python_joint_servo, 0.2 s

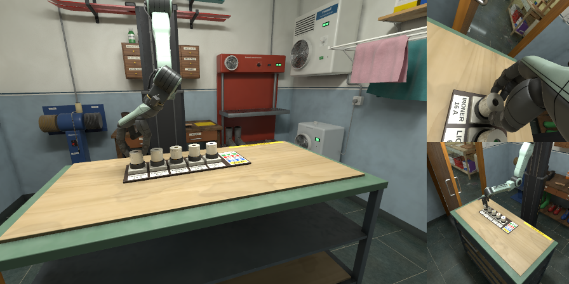R joints 5 15 83 -37 -108 100, 532 -163 90, 0 0 -100, -41 -91 0, 31, tips 14 31 148, 32 81 150, 8 80 150, -14 52 67. Torso joints 835. Base. Camera 1236 -121 300, -91 31 -27, 32 95 -2
arm.servo_j([0.088, 0.267, 1.447, -0.644, -1.885, 1.752])
arm.gripper.move(0.031)
arm.move_thumb(0.014, 0.031, 0.148)
arm.move_index(0.032, 0.081, 0.150)
arm.move_middle(0.008, 0.080, 0.150)
arm.move_ring(-0.014, 0.052, 0.067)
torso.move(0.835)
base.move(0.000, 0.000, 0.000)

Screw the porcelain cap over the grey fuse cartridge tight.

arm.servo_j([0.091, 0.276, 1.438, -0.641, -1.889, 1.759])
arm.gripper.move(0.016)
arm.move_thumb(0.024, 0.050, 0.143)
arm.move_index(0.029, 0.071, 0.147)
arm.move_middle(0.008, 0.071, 0.146)
